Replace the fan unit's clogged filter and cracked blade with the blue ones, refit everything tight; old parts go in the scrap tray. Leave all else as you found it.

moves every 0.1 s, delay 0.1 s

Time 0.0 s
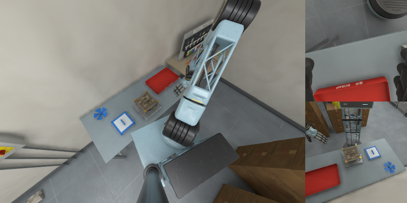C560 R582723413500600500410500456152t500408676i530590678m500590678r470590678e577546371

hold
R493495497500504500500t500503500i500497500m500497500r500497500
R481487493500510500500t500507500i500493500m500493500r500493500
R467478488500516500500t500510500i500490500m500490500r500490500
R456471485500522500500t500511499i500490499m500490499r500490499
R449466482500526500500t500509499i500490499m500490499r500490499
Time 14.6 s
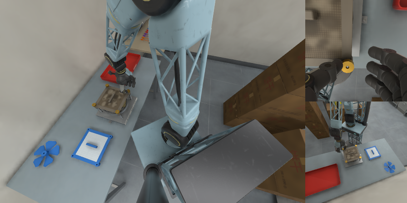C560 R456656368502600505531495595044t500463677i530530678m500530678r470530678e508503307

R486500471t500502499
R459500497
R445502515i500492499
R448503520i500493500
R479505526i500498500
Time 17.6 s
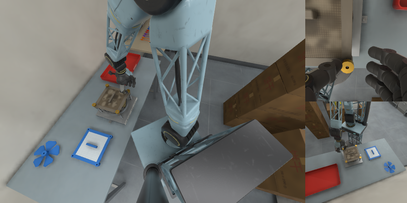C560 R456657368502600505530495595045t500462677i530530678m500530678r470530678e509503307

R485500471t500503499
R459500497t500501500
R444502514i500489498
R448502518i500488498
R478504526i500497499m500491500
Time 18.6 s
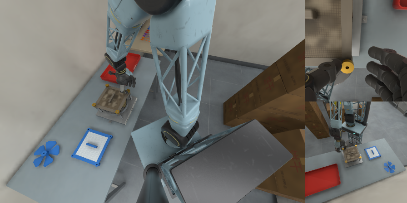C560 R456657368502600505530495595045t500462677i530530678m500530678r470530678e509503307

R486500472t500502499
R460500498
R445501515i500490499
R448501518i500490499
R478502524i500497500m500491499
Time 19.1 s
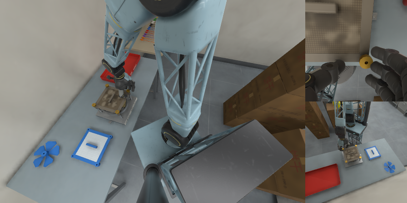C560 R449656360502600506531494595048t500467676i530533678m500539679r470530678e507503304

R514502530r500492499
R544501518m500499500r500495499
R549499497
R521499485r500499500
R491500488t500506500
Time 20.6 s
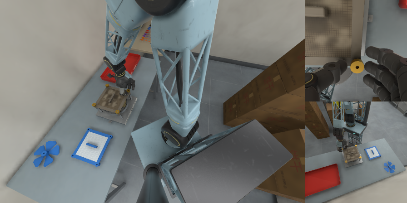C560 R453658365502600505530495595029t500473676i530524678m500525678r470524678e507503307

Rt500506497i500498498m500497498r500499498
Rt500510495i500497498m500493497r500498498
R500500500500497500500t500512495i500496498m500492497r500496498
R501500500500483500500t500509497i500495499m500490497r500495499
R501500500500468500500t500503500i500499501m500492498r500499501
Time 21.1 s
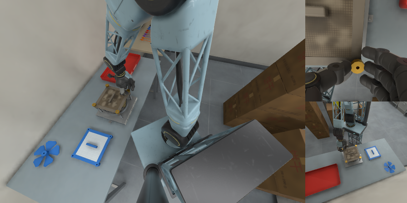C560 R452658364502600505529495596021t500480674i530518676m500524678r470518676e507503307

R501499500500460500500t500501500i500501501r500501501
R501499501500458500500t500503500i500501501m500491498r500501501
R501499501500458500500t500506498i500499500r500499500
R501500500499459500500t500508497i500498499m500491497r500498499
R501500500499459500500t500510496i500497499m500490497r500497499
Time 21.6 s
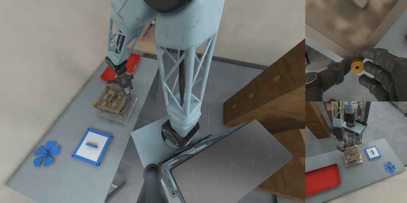C560 R453658365499600505465495593021t500479675i530517677m500523678r470517677e510503308

R501500501500460501500t500511496m500489497r500497499
R500500501500471501500i500498499
R500499501500486500500t500512496i500497499m500487496r500497499
Rm500486496
hold
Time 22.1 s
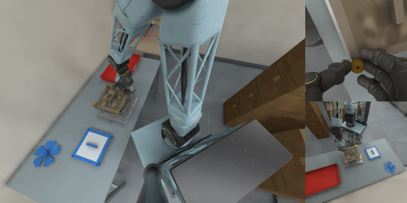C560 R453658365496600503421495561020t500481674i530513675m500524679r470513676e512503309

hold
R500499500i500499500r500499500
R501495499t500512496m500485495
R502484501
R503475507500501500500t500509497m500485495
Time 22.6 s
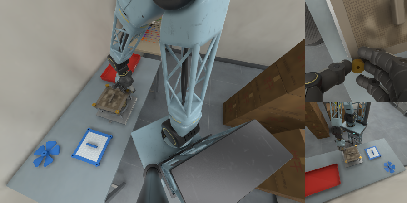C560 R454657364496600503421495561020t500481674i530511675m500524679r470512675e513503308

R507475524500502500500t500504499i500503501m500487496r500503501
R511482541500502500500t500503500m500488497
R515491555499503500500t500503499
R518499559500503500500i500502501m500489497r500502501
R518509560500503500500m500490497
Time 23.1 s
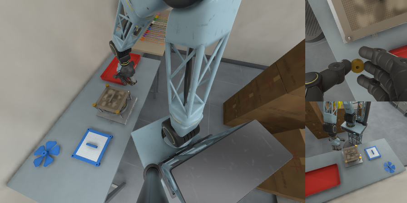C560 R458647379496600503423495563021t500480676i530513676m500524679r470514676e516502309

R517519557501503500500t500507498m500490497
R514534549501503500500t500509497i500499500m500489497r500499500
R511546539501503500500t500510496i500498499m500488496r500498499
R508556527501503500500t500511496i500497499m500487496r500497499
R505560517501503500500t500512495i500497499m500485495r500497499
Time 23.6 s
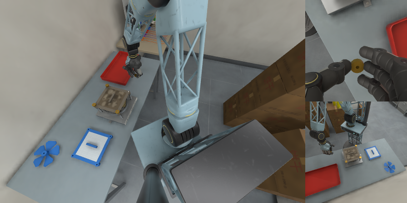C560 R465659405496600503426495567020t500480675i530514676m500524679r470514676e510510331

R503559508501503500500t500512495
R501554503t500513495i500497499m500484494r500497499
R500546500501502500500
R500537499
R500527498
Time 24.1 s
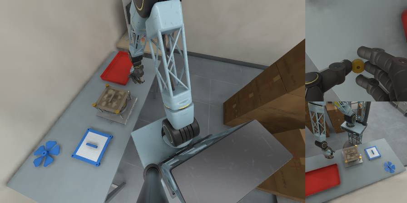C560 R467687411497600503429496570019t500482675i530510675m500525679r470510675e501523351

R500519499t500511496m500481494
R500510499t500509497i500501501m500482495r500501501
Rt500504499i500503502m500485496r500503502
Rt500505498i500504501m500489497
Ri500503501r500503501
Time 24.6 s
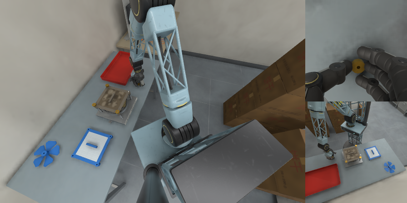C560 R467695410497600504429495570020t500482675i530510676m500525680r470511676e498527356

Rt500507498i500501500m500488497r500501500
Rt500504499m500494499
Rt500500501i500499500m500499500r500499500
R500500500t500499500m500501500
Rt500499500i500501500r500501500
Rt500498500m500500499
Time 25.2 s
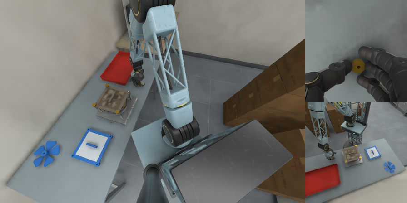C560 R467695410497600504429495570023t500481675i530512676m500527680r470512677e498527356

Rt500498500i500502500m500501500r500502500
Rt500494500i500506500m500504499r500506500
Rt500488500i500512501m500506499r500512501
Rt500483500i500516501m500508498r500516501
Rt500479500i500516501m500508499r500516501
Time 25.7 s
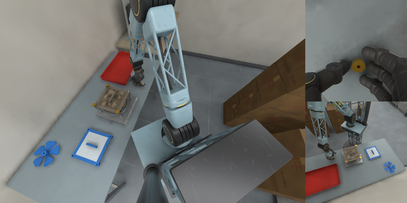C560 R467695410497600504429495570033t500475675i530521677m500531679r470521677e498527356

Rt500481501i500511501m500504500
Rt500485501m500501500
R500498499m500498500
R500487499t500495500
R500473500500501500500t500503500
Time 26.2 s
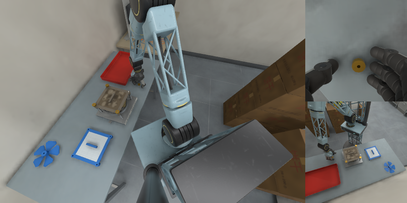C560 R467695410497600503429495570059t500454676i530534678m500536678r470534678e498527355

R499456500t500508500
R499447499500501500500t500509500
R496439496500502500500t500507500
R493437492
R485439486500502500500t500503500
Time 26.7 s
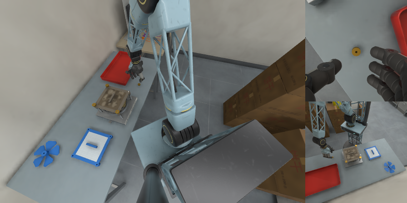C560 R466670409496600504431495572050t500461676i530534678m500535678r470534678e505516341

R479444479
R470455469499502500500
R462468461
R456484455499502499500
R454494453
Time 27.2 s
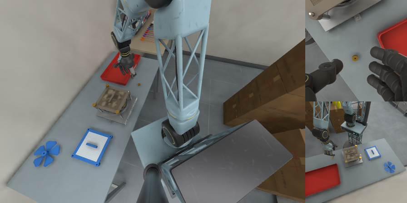C560 R452647395496600504433494574048t500463676i530534678m500535678r470534678e509506321

R454500452500501500500
R455500453500502501500
R455500452
R454500452499502500500
R454500452
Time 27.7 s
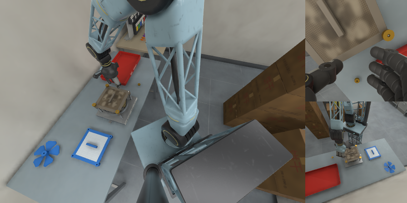C560 R429646370497600505435494576048t500463676i530534678m500535678r470534678e503505313

R454500453499501500500
R454500452500501501500
R455501453500502501500
R458502455
R461504460499501500500
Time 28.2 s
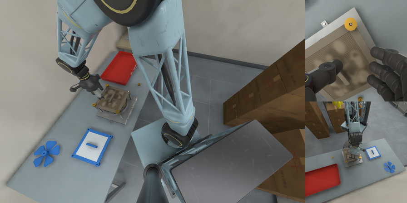C560 R406647346497600505438495578048t500463676i530534678m500535678r470534678e494507308

R471513470499501500500
R482522481
R493525491500501501500
R498520498
R500511500
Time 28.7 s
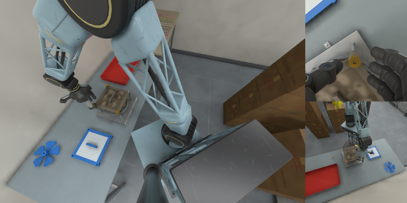C560 R395655335498600504439495579048t500463676i530534678m500535678r470534678e483512308

hold
hold
hold
hold
R517500512t500503500i500497500m500496500r500497500
R533500520t500502500i500499500m500498500r500499500
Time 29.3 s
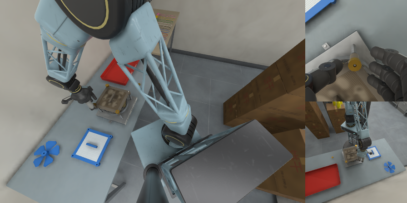C560 R395657335497600504439495579048t500463676i530534678m500535678r470534678e481512309

R538499511t500507498i500496499m500496499r500497499
R525499491t500502500i500498500m500498500r500498500
R496500474t500503500m500497500
R471501468t500507499i500496499m500495499r500496500
R456503463t500505499i500492499m500497499r500498500
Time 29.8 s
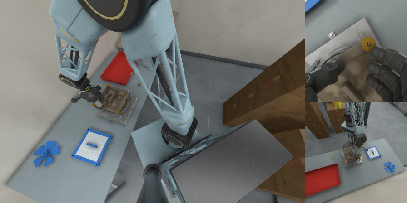C560 R406656336496600505440494580040t500467675i530536678m500531678r470531678e489509307

R455504468t500505499i500492499m500496499r500497500
R466504497t500496501i500501500m500496500r500501500
R482503530i500502501
R510504549i500503501
R534500540
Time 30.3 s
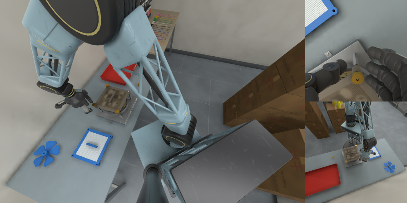C560 R389657331498600505439494579036t500470675i530529677m500529678r470530678e478514308

R551498514
R548500492
R516500472
R479499465
R456502463i500491498
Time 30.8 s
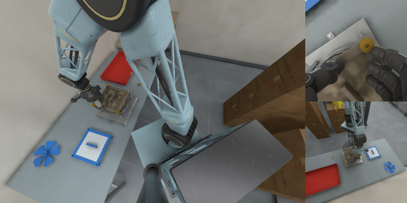C560 R405656336496600505440494580040t500467676i530539679m500530678r470530678e488509307

R455503468i500491498
R466504496i500497499
R481503530i500500501r500495500
R509503548
R534499540
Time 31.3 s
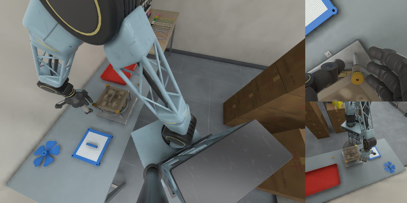C560 R389657331498600505439494579040t500467676i530530678m500531678r470531678e478514308

R550498513
R548499491t500507499
R516500471t500503500
R479499465t500501500i500500499
R456502463i500490497
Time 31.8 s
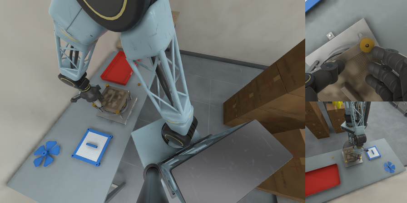C560 R405656336496600505440494580040t500467676i530539680m500530678r470530678e488509307

R455503467i500489497
R466504496i500497500m500494500
R481504530i500500501
R509503548r500496500
R534499540r500499500
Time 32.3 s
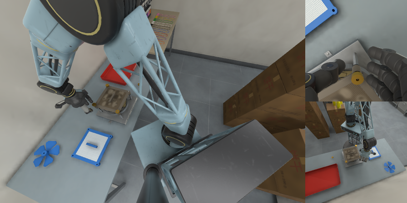C560 R389657332498600505439494579040t500468676i530530678m500530678r470531678e478514308

R550498513
R547499491t500507499
R515500471t500503500
R479499464t500501500
R457502462i500490498
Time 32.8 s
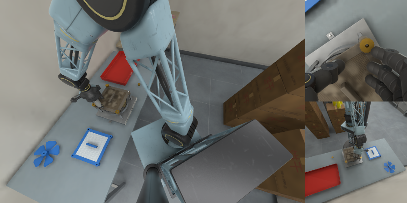C560 R405657336496600505440494580039t500467676i530539680m500530678r470530678e488509307

R456502467i500488498
R466503496i500497499
R480503529
R508504547r500496500
R534500540i500501500r500499500
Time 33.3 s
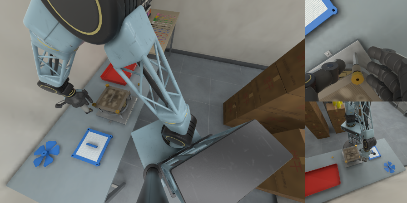C560 R389657331498600505439494579040t500468676i530529678m500531678r470531678e478514308

R550498513
R548499491t500506499
R516500471
R479499465t500501500
R456501462i500490499
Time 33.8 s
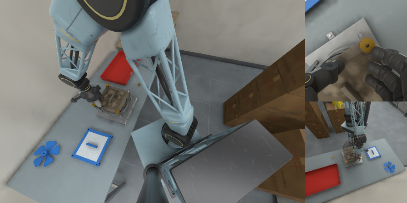C560 R406657336496600505440494580040t500467676i530540679m500530678r470530678e488509307

R455502467i500488498
R465503495i500496500m500490499
R480503529i500499500
R509502546i500501500m500499500r500494499
R535499540r500498500
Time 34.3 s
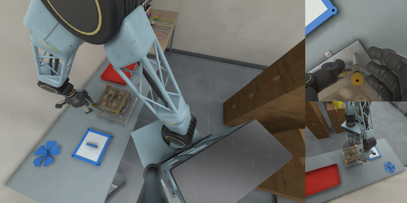C560 R389657332498600505439495579040t500467676i530529678m500530678r470532678e478514309

R550498514
R546499493t500506499
R514500472t500502499
R478499465
R456501462
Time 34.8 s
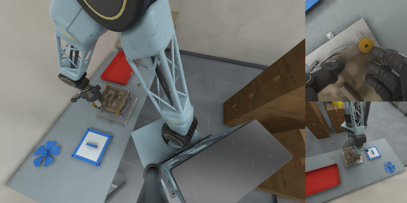C560 R405657337496600505440494580040t500467676i530538679m500530678r470530678e488509308

R456502467i500490499
R468502495i500497500m500491498
R483501528
R510500546i500501500m500499500r500495499
R531499539r500499499
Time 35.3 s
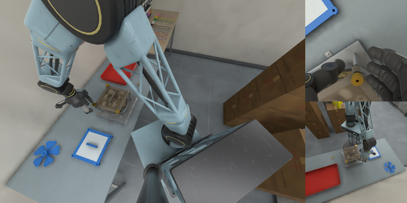C560 R389657331498600505439495579040t500467676i530529678m500530678r470532679e478514309

R524499509t500502500
R505500486t500506499
R494501479t500502500
R497500489
hold
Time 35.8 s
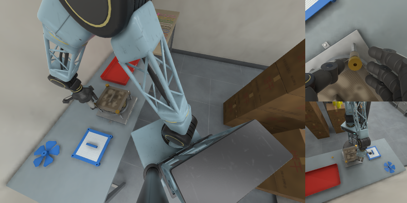C560 R396657335497600504439495579040t500467676i530530678m500530678r470530678e482512309

R500500500
hold
hold
R501502500t500502500i500498500m500498500r500499501
R501503499t500505500i500495500m500495500r500496501
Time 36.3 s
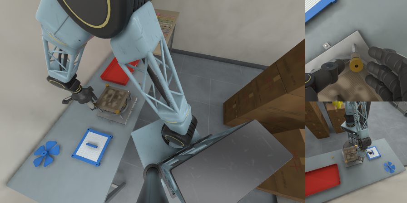C560 R396657335497600504439495579040t500467676i530530678m500530678r470530678e482512309

R501503499t500508500i500491500m500491500r500492500
Rt500511500i500489500m500489500r500490500
Rt500510500i500495500m500495500r500493500
Rt500505500i500495500m500500499r500495500
Rt500501500i500499500m500498499r500499500
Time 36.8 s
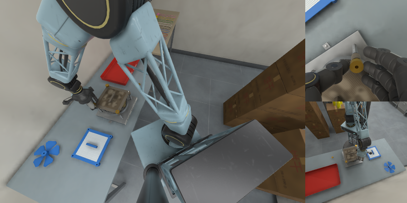C560 R396658335497600504439495579022t500477676i530520678m500522679r470521678e482512309

R500500500500497500500t500505498i500497499m500493498r500497499
R500500500500482500500t500511496i500495498m500490498r500495498
R501500500500465500500t500516493i500492497m500488497r500493497
R501499501499456500500i500494498
R501499501499454500500t500513495i500495499m500486496r500495499
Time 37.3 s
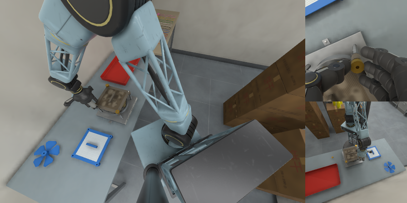C560 R396658334496600504422495563020t500480675i530515676m500523679r470516677e483512311

R500500502500454500500m500484495
R499500501500454501500
R499499501499454501500
R499499501499463500500m500484495
R499499500500480500500
